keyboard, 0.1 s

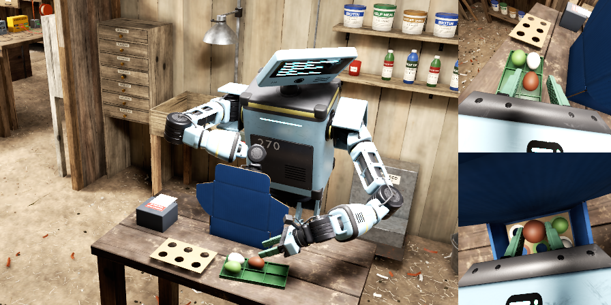R 91 914 1561, -18 89 -41, -91 1 41, 41. L 154 946 1364, -82 53 22, 25 -1 97, 52. Base. Camera 1032, 2 40 91, 100 -4 0

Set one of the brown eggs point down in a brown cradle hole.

R> x3
